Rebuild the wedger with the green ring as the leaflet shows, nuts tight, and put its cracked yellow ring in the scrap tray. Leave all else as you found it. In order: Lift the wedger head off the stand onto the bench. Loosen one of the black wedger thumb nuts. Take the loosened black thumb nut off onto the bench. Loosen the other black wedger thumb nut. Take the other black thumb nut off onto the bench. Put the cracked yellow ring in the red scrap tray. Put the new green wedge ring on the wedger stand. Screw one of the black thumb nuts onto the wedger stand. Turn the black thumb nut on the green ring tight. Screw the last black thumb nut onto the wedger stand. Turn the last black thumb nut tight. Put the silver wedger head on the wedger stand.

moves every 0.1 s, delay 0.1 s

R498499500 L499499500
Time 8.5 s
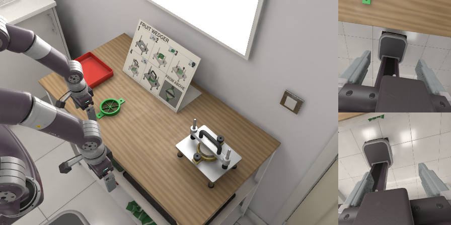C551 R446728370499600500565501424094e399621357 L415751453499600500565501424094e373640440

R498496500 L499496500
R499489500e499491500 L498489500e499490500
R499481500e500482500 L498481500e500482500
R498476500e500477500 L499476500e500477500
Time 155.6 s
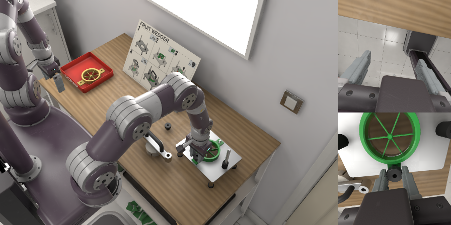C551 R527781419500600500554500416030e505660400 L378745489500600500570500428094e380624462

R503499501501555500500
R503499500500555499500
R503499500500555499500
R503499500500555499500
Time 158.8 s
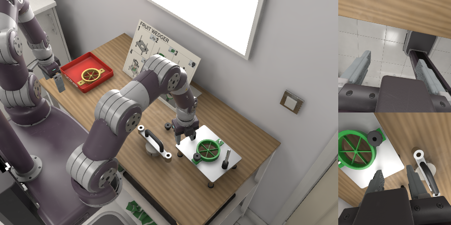C551 R512769435500600499411500454048e491651409 L378745489500600500569500428094e380624461

R483504529500461500500
R485508530500461500500
R487512530500461501500
R489515530501461501500
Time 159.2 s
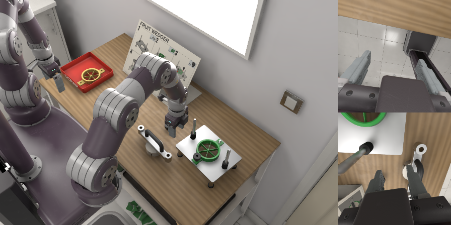C551 R505772449501600499457499410048e485657416 L378746489500600500569500428094e380624461

R491518530501460500500
R492520530501460500500
R493521529501461500500
R493522528501461500500
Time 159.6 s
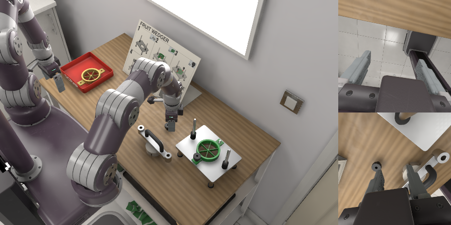C551 R501781462500600499514499401048e482670422 L378745489500600500569500428094e380623461

R494523527501461500500
R495523525501462500500
R496521521501466500500
R498513512501479500500
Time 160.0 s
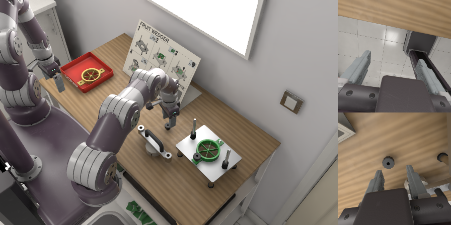C551 R499790473500600499563500423048e479686426 L378746489500600500569500428094e380623461

hold
R501499500
hold
hold
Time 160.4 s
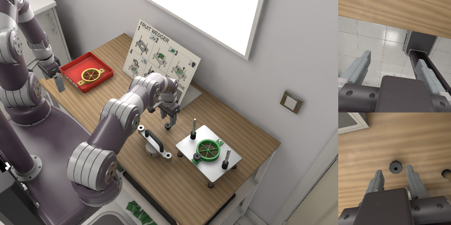C551 R499792475500600500568500427048e479689426 L378745489500600500569500428094e380623461

R499510496
R499520495
R499523495
R500518497
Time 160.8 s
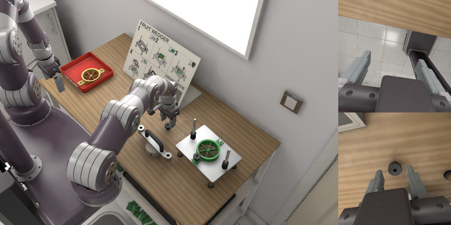C551 R499797474500600500568500427048e479695425 L378746489500600500570500428094e380623461

R500510498
R500503498
hold
R499499499500500500460
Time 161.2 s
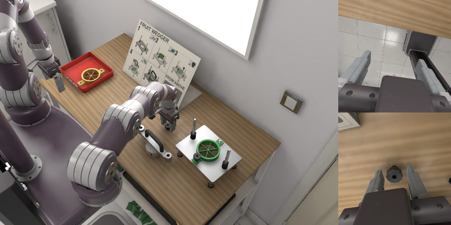C551 R499801473500600500568500427048e479698424 L378745489500600500569500428094e380623461

R499499499500500500460
R500499499500500500461
hold
hold
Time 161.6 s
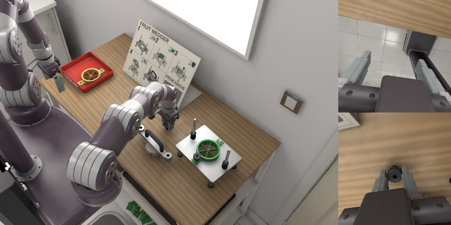C551 R498801474500600500568500427030e478699424 L378746489500600500569500428094e380623461

hold
R503484498501488500500
R507469497500476500500
R513461495500467500500
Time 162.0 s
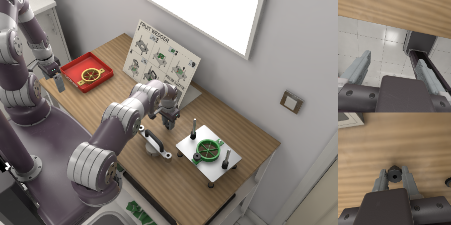C551 R500795474500600501579500439030e480691425 L378746489500600500569500428094e380623461

R518463493499462500500
R524464492499460500500
R529465491499459500500
R534468490499458500500
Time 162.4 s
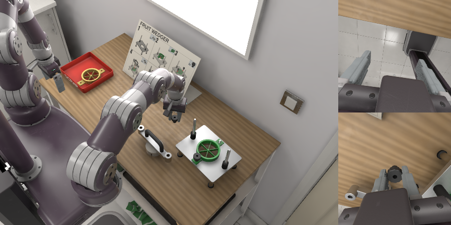C551 R511779471500600501600500499030e485678423 L378746489500600500569500428094e380623461

R538471489499458499500
R542475488500459499500
R544479485500459500500
R543485481499459500500
